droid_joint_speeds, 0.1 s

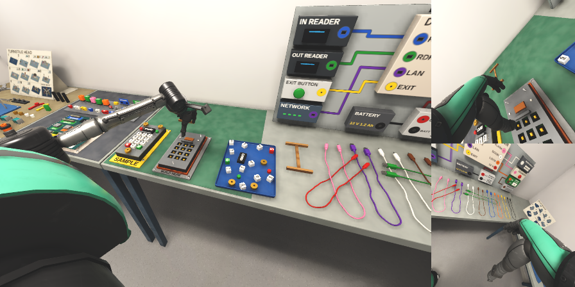R joints 118 106 -67 134 -89 103 -137, 289 -398 362, -1 1 -100, 94 -34 -1, 96, tips 15 -12 123, 21 106 124, 4 106 125, -13 107 122, -28 104 102. L joints 36 70 -33 97 40 -67 38, 533 475 99, 0 21 -98, -95 -30 -6, 76, tips 15 -1 124, 24 -92 125, 6 -92 125, -10 -40 66, -21 -39 60. Torso joints 321. Base. Camera 97 47 505, 64 43 -64, 54 -84 -3

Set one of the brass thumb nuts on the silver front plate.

[0.00, 0.00, 0.00, 0.00, 0.00, 0.00, 0.00, 0.00, 0.000, 0.000, 0.000, 0.000, 0.000, 0.000, 0.000, 0.000, 0.000, 0.000, 0.000, 0.000, 0.000, 0.000, 0.000, 0.01, -0.04, -0.02, 0.02, -0.05, -0.03, 0.04, 0.24, 0.001, -0.032, -0.006, -0.001, 0.025, 0.000, 0.001, 0.026, 0.000, 0.000, 0.000, 0.000, 0.000, 0.000, 0.000, 0.000, 0.000, 0.000, 0.00]
